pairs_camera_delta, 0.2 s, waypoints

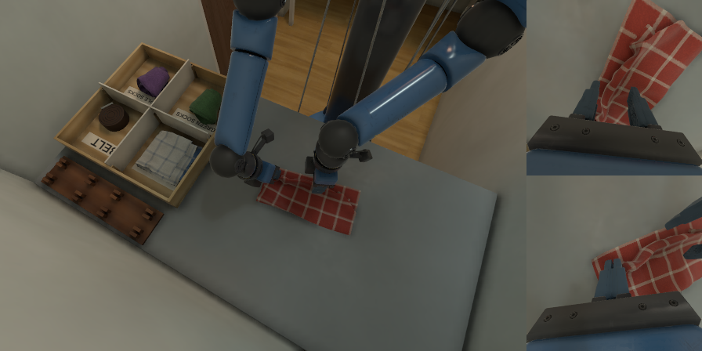R 34 -6 759, 50 12 86, 79 34 -51, 2. L 149 14 721, 1 38 92, -7 92 -38, 47. Base. Camera 731, -4 -37 -93

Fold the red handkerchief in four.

R: position x=+1 y=+0 z=+0 rotation rx=-0.2 ry=+0.0 rz=+0.0 grip=-2 | L: position x=+2 y=-6 z=+0 rotation rx=-0.1 ry=-3.0 rz=-8.5 grip=-3 | base forward=+0 left=+0 turn_left=+0.0
